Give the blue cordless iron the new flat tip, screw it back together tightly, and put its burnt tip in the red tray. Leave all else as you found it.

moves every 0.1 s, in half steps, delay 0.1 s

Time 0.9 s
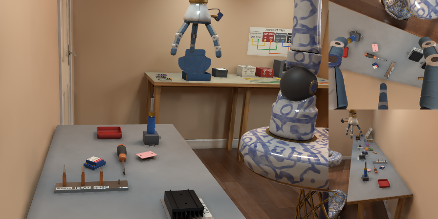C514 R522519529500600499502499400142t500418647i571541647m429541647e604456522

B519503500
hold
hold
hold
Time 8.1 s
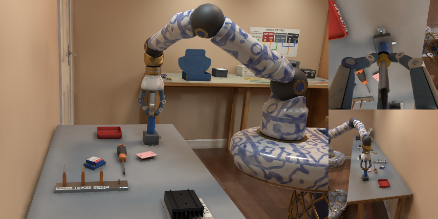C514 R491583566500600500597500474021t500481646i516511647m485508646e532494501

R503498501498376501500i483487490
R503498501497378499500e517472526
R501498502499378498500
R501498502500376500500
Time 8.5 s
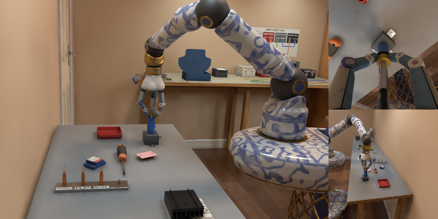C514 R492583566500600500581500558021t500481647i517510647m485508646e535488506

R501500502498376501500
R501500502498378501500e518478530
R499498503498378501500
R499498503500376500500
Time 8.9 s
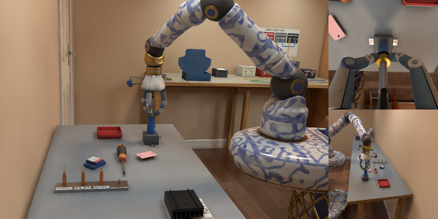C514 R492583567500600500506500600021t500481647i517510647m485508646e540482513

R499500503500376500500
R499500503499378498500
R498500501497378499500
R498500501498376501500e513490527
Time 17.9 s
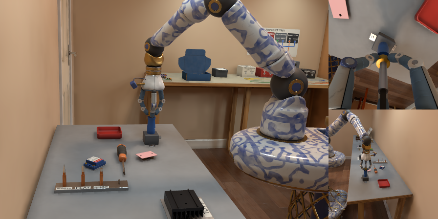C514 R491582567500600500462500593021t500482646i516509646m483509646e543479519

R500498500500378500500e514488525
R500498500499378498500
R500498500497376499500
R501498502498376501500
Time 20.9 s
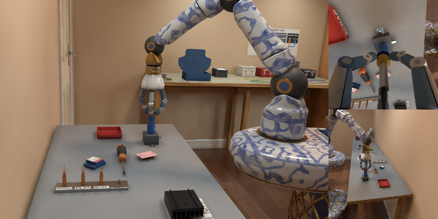C514 R492582567500600500584500446031t500477646i520512647m480512646e555475543

R500500500502550499500t500499500
R500500500502594499500
R499500498500618500500
R502500499500622500500
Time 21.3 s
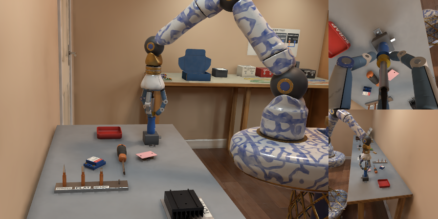C514 R491582567500600500553500415032t500476646i521512647m479512646e554475540

R500500500500622500500
R500500500502622499500
R500500500502624499500
R500500500502624499500
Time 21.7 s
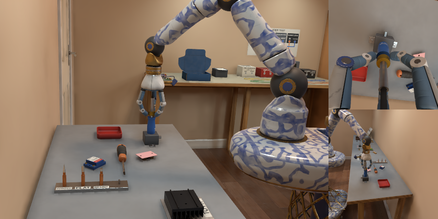C514 R491582567500600500468500405032t500476646i521512647m479512646e551475534

R500498500500622500500
R500498500500622500500e484504467
R500500500500622500500
R500500500502622499500
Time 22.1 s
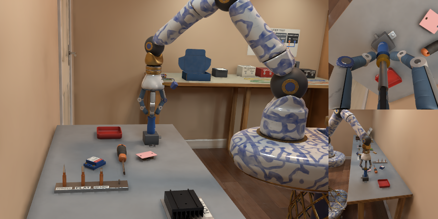C514 R492582567500600500406500465032t500476646i521512647m479512646e548476528

R501500502502624499500
R500500500500624500500
R500500500500622500500
R500500500502622499500
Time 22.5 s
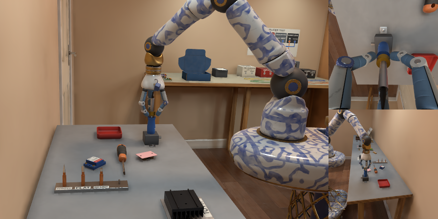C514 R491582567500600499414500551032t500476646i521512647m479512646e545477523

R500500500502622499500
R502500499503624501500
R501500502503624501500e482516464
R500500500500622500500
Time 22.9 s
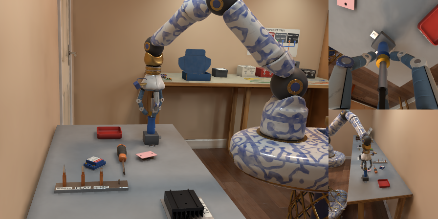C514 R492582567500600500485500599032t500476646i521512647m479512646e541480516

R500500500500622500500
R500500500502622499500
R502500499502624499500
R500500500503624501500e480528464
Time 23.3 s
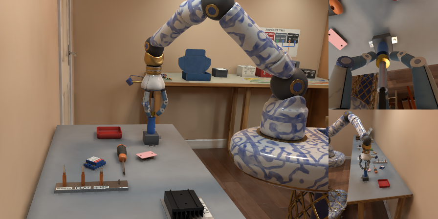C514 R491582567500600500566500575032t500476646i521512647m479512646e537485510

R500500500503622501500
R500500500500622500500
R500500500500622500500
R500500500500622500500
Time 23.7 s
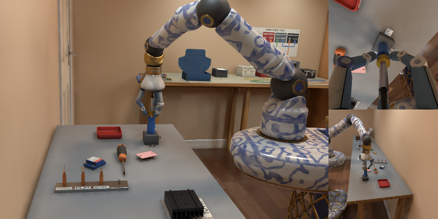C514 R491582567500600500600500496032t500476646i521512647m479512646e534491504

R500500500502624499500
R500500500502616499500e481534474
R500500500500574500500
R500500500500528500500
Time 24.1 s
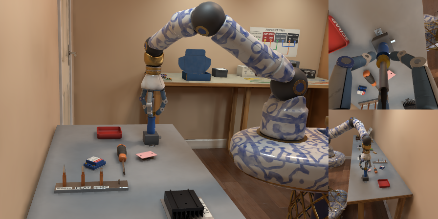C514 R491582567500600500564500423032t500476646i521512647m479512646e530496499

hold
hold
Rt500503500i497498499m502499500
Rt500505500i495497499m504498500
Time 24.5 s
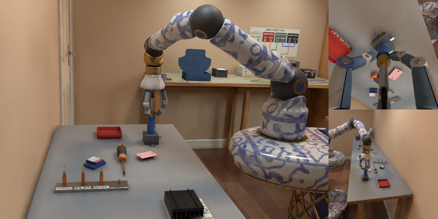C514 R491582567500600500560500420031t500476646i520511647m480512646e530497499

Rt500505500i495497500m504498500
Rt500505500i496498500m504497500
Rt500505500i501501500m504497500
Rt500502499i496498498m503498498
Rt500506496i490494495m508495495
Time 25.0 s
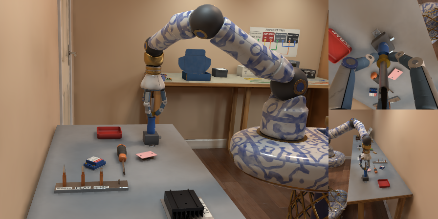C514 R491582567500600500561500420022t500481646i517510647m483510646e530497499

Rt500507496i488493494m510494494
R500498500500492500500i489494495m509495496
R500498500500452500500i490494495
R500498500500406500500
R500498500498382501500t500507497m510495495
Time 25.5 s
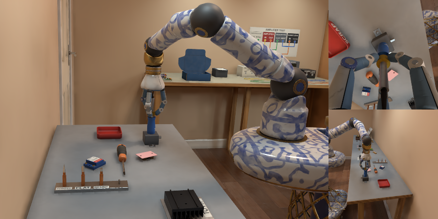C514 R491582567500600500583500445022t500482646i516510646m483509646e532494501

R500498500498378501500t500508496i489493494m512495494e516472524
R500498500500376500500t500509496i487492494m513494494
R502498499500376500500t500510496i487491493m514494493
R502498499500376500500
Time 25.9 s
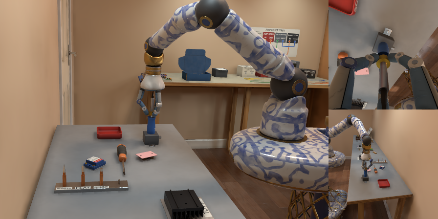C514 R491582567500600500596500529021t500482646i516509646m483509646e535488506

R501498502497378499500
R500498500497378499500
R500498500498376501500e517478528
R502498499498376501500
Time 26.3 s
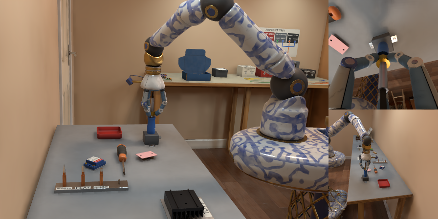C514 R491582567500600500538500592021t500482646i516509646m484509646e539482513

R502498499500376500500
R501498502500378500500
R501498502498378501500
R501498502497378499500
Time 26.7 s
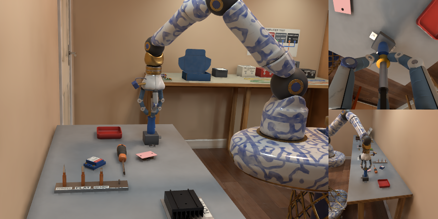C514 R491582567500600500453500588021t500482646i516508646m484509646e543478519

R500498500499376498500
R500498500500376500500
R501498502498378501500e514492525
R501498502498378501500
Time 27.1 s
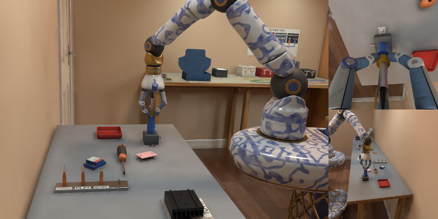C514 R491582567500600500402500519021t500482646i516509646m484510646e547476525

R500498500500378500500
R500498500500376500500
R500498500500376500500
R500498500499376498500i486493493m512493494
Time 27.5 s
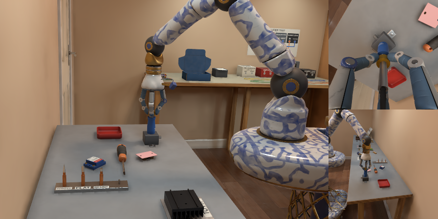C514 R492582567500600500423500436021t500482646i516508646m484510646e550475531

R500498500499378498500
R500498500498378501500
R500498500498378501500
R500498500498376501500
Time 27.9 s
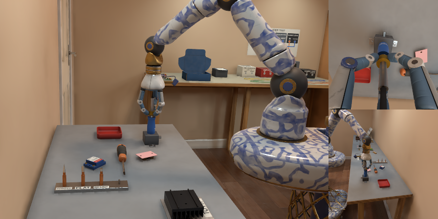C514 R492582567500600500500500400021t500482646i516509646m483509646e553475537

R500498500500376500500e511500522
R500498500500378500500
R500498500500386500500
R500498500498426501500
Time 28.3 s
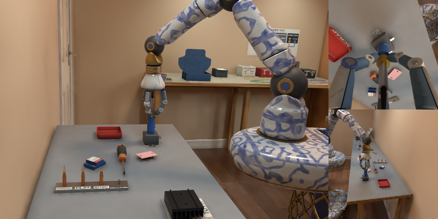C514 R492582567500600500576500435021t500482646i516509646m483509646e555475542

R500498500498470501500
Rt500510495i488491493m514495493
hold
Rt500508496i490493495m510496495
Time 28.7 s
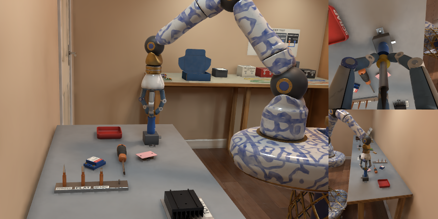C514 R492582567500600500584500446021t500482646i516509646m484510646e556475543

Rt500502499i496498499m503498499
Rt500499500i500501500m499499500
Rt500499500i501501500m499500500
Rt500498500m498500500
Rt500498500i501501500m498501500
Rt500497500i502502500m497501500
Rm498501500
Rt500498500i502501500
hold
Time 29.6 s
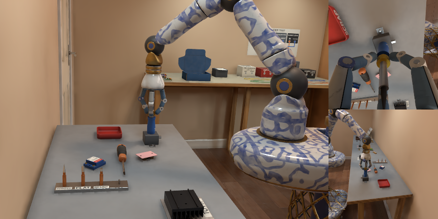C514 R492582567500600500584500446031t500477646i520512647m479511647e556475543

R500500500500508500500t500499500
R500500500500550500500m500501500
R500500500502594499500i501500500
R499500498502618499500
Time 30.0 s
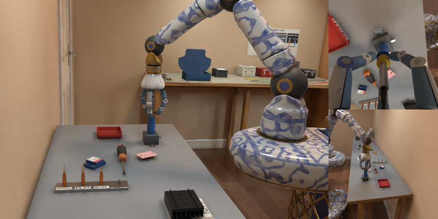C514 R492582567500600500561500421032t500476646i521512647m479512647e555475541

R499500498500622500500
R500498500500624500500
R500498500500624500500
R500500500502622499500
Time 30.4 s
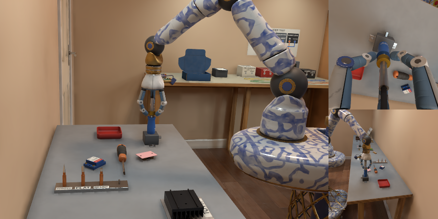C514 R491581567500600500478500402032t500476646i521512647m479512647e552475536

R502500499502622499500
R502500499500622500500
R500500500500624500500
R501500502500624500500
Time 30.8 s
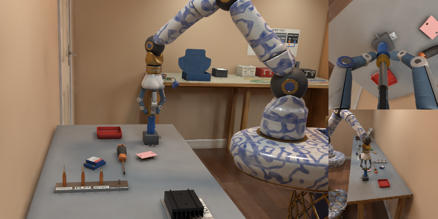C514 R492582567500600500411500455032t500476646i521512647m479512647e550475531

R500500500502622499500
R500500500502622499500
R500500500500622500500
R500500500500622500500
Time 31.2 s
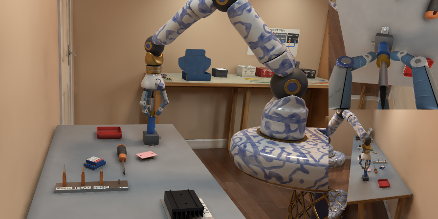C514 R491582567500600500409500540032t500476646i521512647m479512647e547476525

R500500500500624500500e480512464
R500500500502624499500
R500500500502622499500
R500500500502622499500
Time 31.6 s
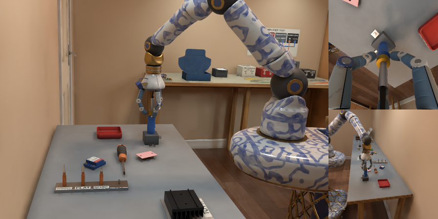C514 R491582567500600500473500596032t500476646i521512647m479512647e543479518

R501500502503622501500
R500498500503624501500
R502498499500624500500
R500500500500622500500
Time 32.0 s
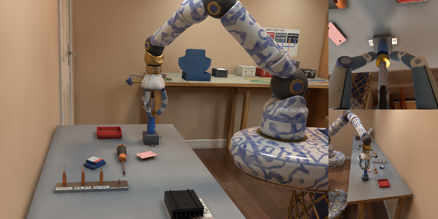C514 R491581567500600500558500581032t500476646i521512647m479512647e539482512

R500502500502622499500
R500500500502622499500e479530465
R500500500503624501500
R500500500503624501500
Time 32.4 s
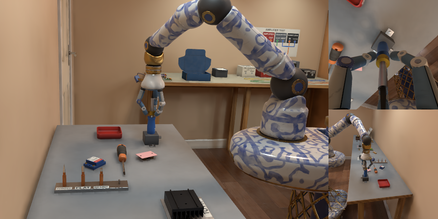C514 R491582567500600500600500507032t500476646i521512647m479512647e535488505

R502500499500622500500
R500500500500622500500
R500500500500614500500
R500500500500574500500
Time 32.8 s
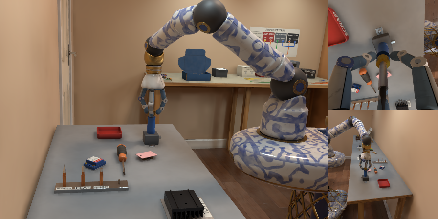C514 R491582567500600500570500429032t500476646i521512647m479512647e532494501

R501500502500530500500
hold
hold
Rt500502500i497498500m502498500
Rt500505500i495497500m504497500
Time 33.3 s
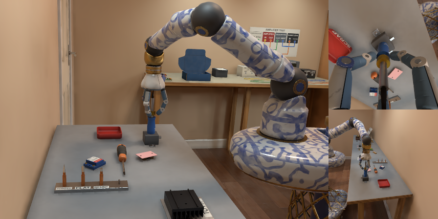C514 R491582567500600500560500420031t500476646i521512647m480512647e531495500

Ri495497500m504497500
Rt500505500i494497500m505497500
Rt500505500i499500499m500500499
Rt500502499i495497498m505497498
Rt500506497i489494495m511494495
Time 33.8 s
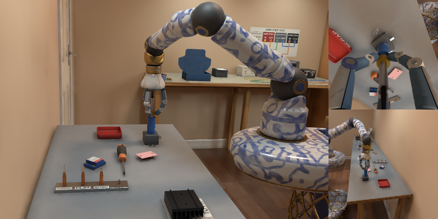C514 R491582567500600500560500420023t500481647i517510647m482510647e531495500

Rt500510495i484491492m516491492
R500500500500492500500t500510495
R500498500500450500500e505492503
R500498500500406500500m515493493
R500498500500382500500
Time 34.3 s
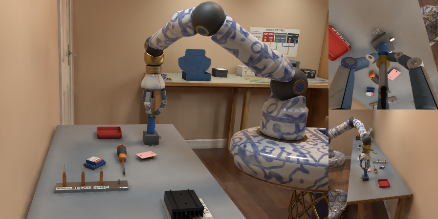C514 R491582567500600500577500436021t500482646i516509647m483509647e532493501

R500498500500378500500
R500498500498376501500
R502498499497376499500
R502498499500376500500e517476526
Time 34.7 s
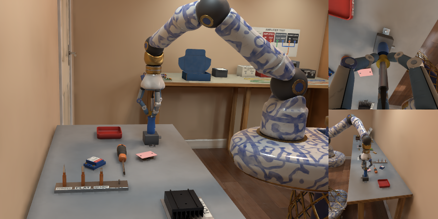C514 R491582567500600500598500519021t500481646i516509647m483509647e536486508

R500498500500378500500
R502498499498378501500
R502498499497376499500
R502498499500376500500
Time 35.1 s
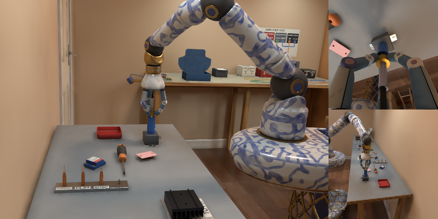C514 R491582567500600500548500588021t500481646i516508647m483509647e540481514

R500498500500378500500
R502498499498378501500
R502498499497376499500
R502498499499376498500e513490527
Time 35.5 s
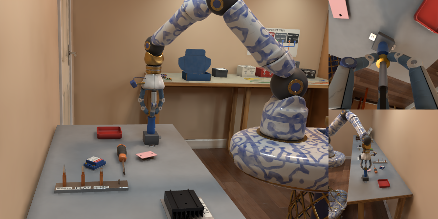C514 R491582567499600500463500593021t500481646i516508647m484509647e544478520

R501500502499378498500
R501498502498378501500
R501498502498378501500
R501498502498376501500
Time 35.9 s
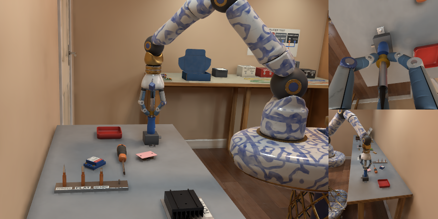C514 R491581567500600500405500530021t500481646i516508647m484509647e547476526

R500498500499376498500
R500498500500378500500
R500498500500378500500e511496522
R501496502500376500500
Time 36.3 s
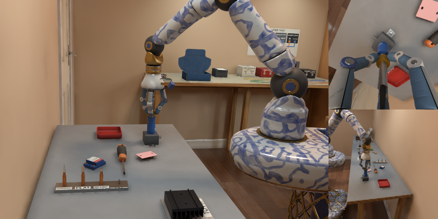C514 R492581567500600500416500445021t500481646i516508647m484509647e550475532

R500496500499376498500
R500494500498378501500
R500496500498378501500
R500498500500378500500
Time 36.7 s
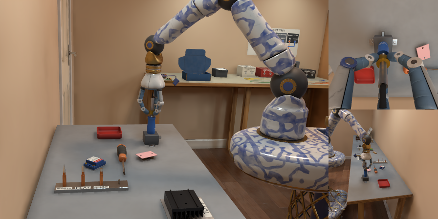C514 R492581567500600500489500401021t500481646i516508647m484510647e553474538

R500500500500376500500i485494492m513492493
R500500500500376500500
R500498500498386501500
R500498500498426501500e505502511
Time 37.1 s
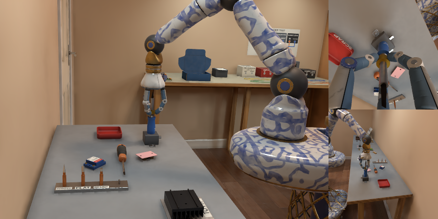C514 R492581567500600500570500429021t500481646i516508647m484509647e556474543

hold
R499500498500496500500
hold
Rt500507497i489495495m510494495
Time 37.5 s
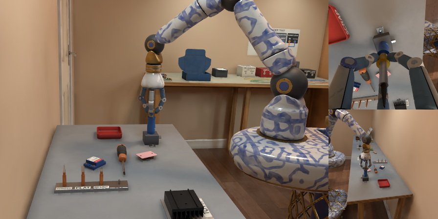C514 R491581567500600500584500446021t500481646i516508647m484509647e556475543

R500502500t500503499i496498498m503498498
R500504500t500499500i501500500m499500500
R500504500t500499500i501501500m499501500
Rt500498500i501501500m499501500
